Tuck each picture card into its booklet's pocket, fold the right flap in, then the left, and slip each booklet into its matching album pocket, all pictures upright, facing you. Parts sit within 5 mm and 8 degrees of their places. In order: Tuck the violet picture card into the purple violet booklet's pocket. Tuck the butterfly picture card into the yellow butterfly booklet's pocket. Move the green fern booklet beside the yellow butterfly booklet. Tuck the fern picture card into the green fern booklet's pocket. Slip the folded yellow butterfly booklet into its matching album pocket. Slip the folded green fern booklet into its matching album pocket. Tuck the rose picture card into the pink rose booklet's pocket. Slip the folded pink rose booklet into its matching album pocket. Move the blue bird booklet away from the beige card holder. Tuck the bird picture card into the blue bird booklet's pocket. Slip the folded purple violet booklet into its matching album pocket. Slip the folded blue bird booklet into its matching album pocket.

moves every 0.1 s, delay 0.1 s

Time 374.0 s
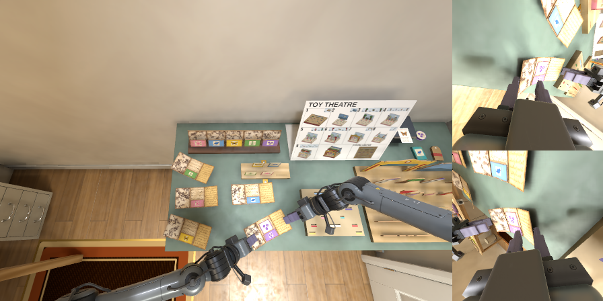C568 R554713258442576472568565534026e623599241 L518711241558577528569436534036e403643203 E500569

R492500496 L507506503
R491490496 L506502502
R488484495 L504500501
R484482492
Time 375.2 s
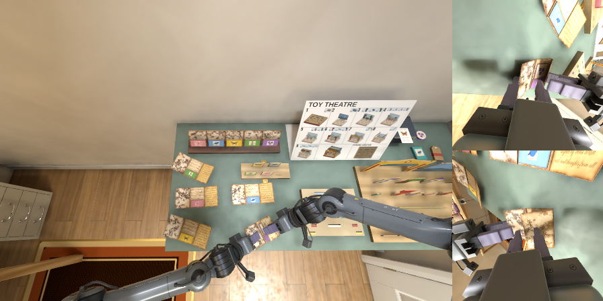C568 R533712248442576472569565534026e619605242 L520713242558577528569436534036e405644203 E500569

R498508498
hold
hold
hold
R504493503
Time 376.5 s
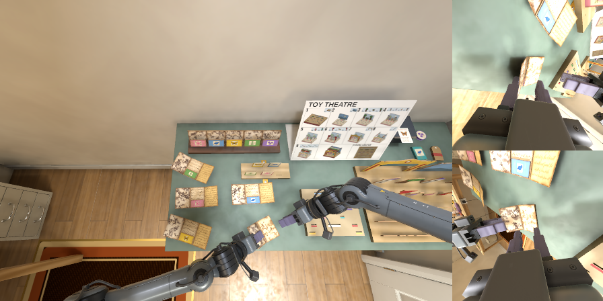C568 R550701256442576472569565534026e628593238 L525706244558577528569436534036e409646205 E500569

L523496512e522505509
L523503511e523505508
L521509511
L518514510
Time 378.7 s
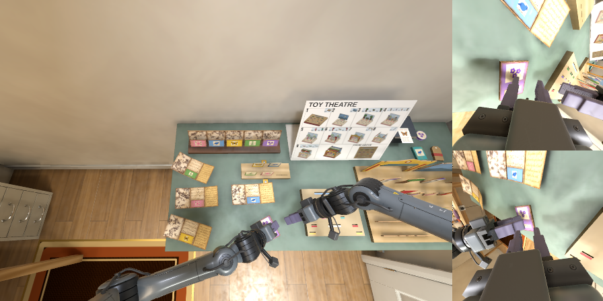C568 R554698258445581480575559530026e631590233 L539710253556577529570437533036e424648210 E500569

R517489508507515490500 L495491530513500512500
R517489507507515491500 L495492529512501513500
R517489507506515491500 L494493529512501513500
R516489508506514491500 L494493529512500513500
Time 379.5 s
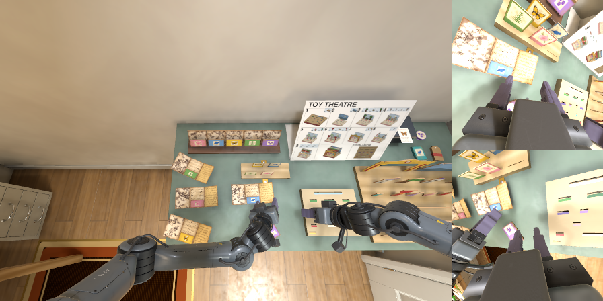C568 R569688264469593517595532499026e638575217 L534703279527576559591459511060e437643237 E500569

L494493529512500513500
R500500500 L494492529512500513500
L494492529512501513500
L494493529512501513500
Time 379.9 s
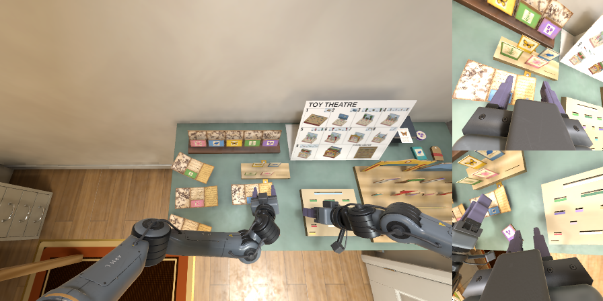C568 R569688264470594517595531498026e638575217 L532699291514567573597476504060e445638247 E500569

L494493529512500512500e520486516
L495492528512500512500
L495493525511500511500
L496495519508500509500
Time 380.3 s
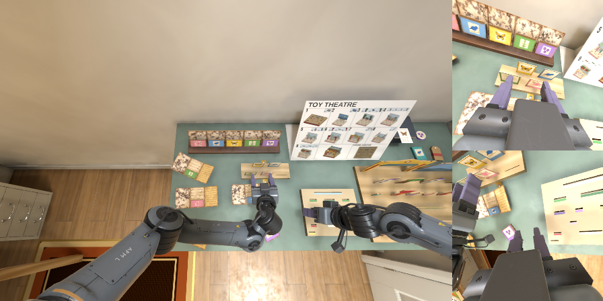C568 R569689264470594518595531498026e638575217 L530697303504556583600492501060e452634251 E500569

L497497511505500505500
hold
L500500500
hold
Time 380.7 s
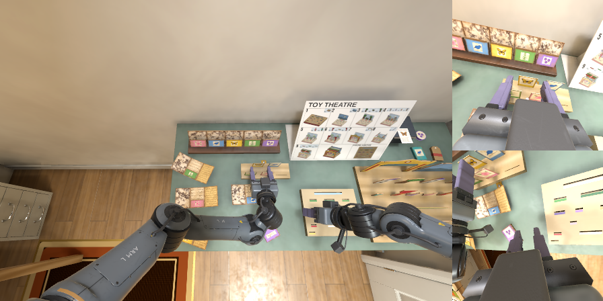C568 R569689264470594517595531498026e638576217 L529695308500548588600500500060e456632252 E500569

hold
L500500500
L500501502
L501504509
L501508516
L501509517
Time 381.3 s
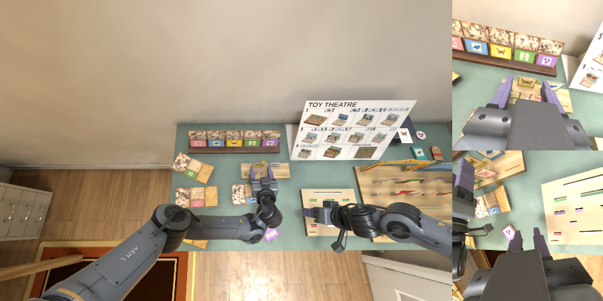C568 R569689264470594517595531498026e638575217 L529696310499548587600500501060e456632252 E500569

L501508514
L501507512
L500506511
L499504507
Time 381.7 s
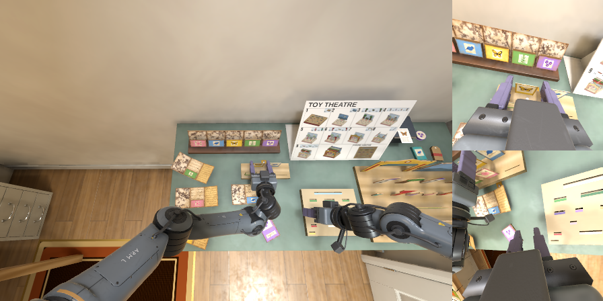C568 R569689264470594517595531498026e638575217 L529700316499548587600500501060e458632250 E500569

L500501502
hold
L500500500500501500488
hold
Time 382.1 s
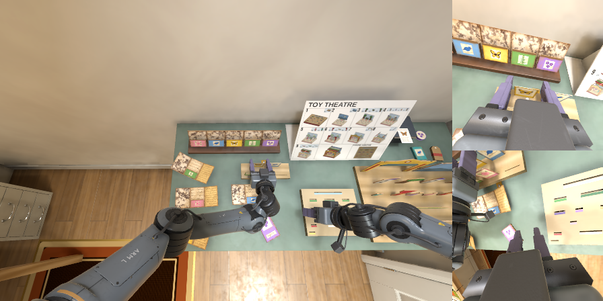C568 R569689264470594517595531498026e638575217 L529700318500549587600500500060e458632250 E500569

hold
hold
L500498500
L500489499
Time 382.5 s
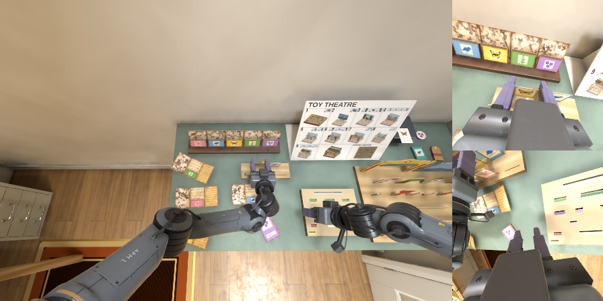C568 R569689264470594517595531498026e638575217 L529701318500548587600500500050e458633250 E500569

L500480499499500499500
L498474499497503495500e473496520
L496471497495506491500e459497522
L494469497494508488500e451499516
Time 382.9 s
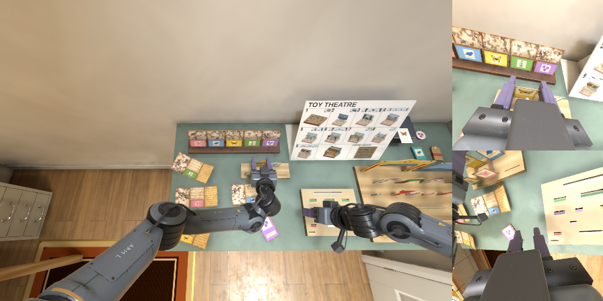C568 R569689264470594517595531498026e637575217 L529693318504550586600497498050e451631255 E500569

L495469496493509486500e448501507
L491470493492509486500
L486473489491510487500
L477478482491510490500
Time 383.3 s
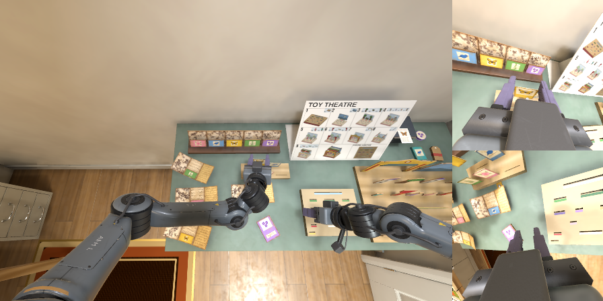C568 R569688264470594517595531498026e638575217 L525678315527558577596474486050e422633257 E500569

L469485476490511493500
L463492470490511496500e441501467
L459498467490510499500e446496468
L459500467490510500500e451491469
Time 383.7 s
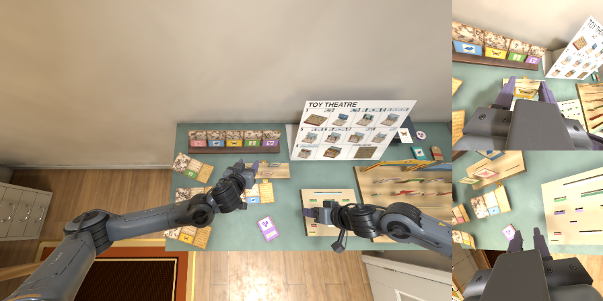C568 R569688264470594517595531498026e638575217 L511672304544565562590463476050e397633244 E500569

L459501467490510500500e456486473
L459502466489510500500e458481480
L459504466489510501500e462476487
L460509467488509504500
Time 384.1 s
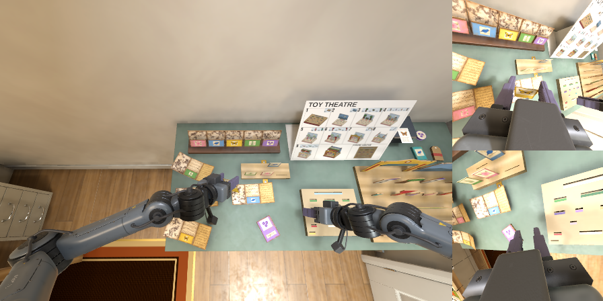C568 R569688264470594517595531498026e638575217 L495672291551572547586460469050e382628236 E500569

L461515468488507507500
L465522472488505510500
L469528474487504513500
L474532479488502515500
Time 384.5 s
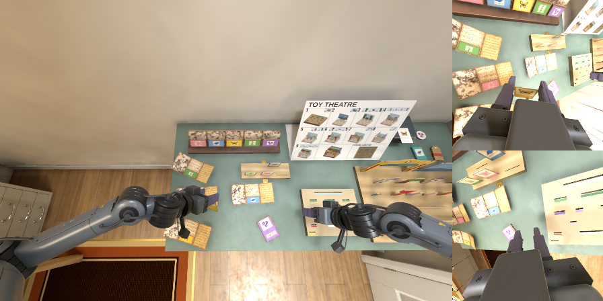C568 R569688264470594517595531498026e638575217 L478677277547583529586463466050e371619233 E500569

L478533482490501516500
L481533483490500516500
L481533485490500517500
L481533485491500517500e523509521
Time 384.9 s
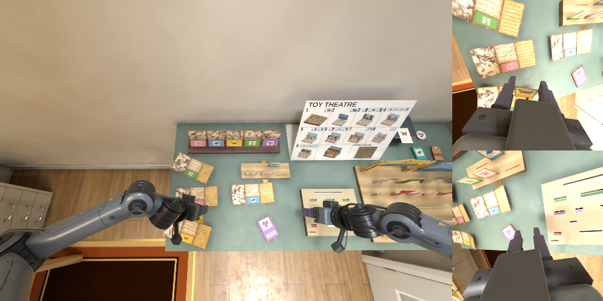C568 R569688264470594517595531498026e638575217 L466693268524596512593480469050e378622239 E500569

L482532485491500516500e521503526
L484527487492500513500e519500525
L488519491494501510500e515499520
L493511495497501506500e509497514
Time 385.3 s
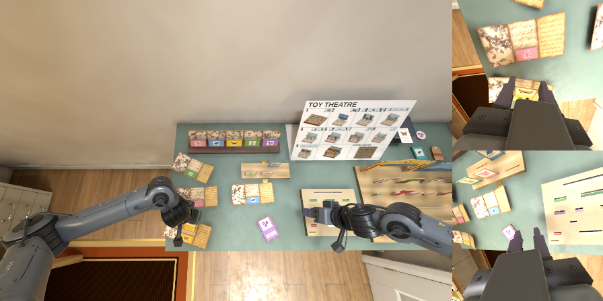C568 R569688264470594517595531498026e638575217 L459704263505600501595496470050e384623247 E500569

L499504498499500502500e504496509
hold
L500500500
hold
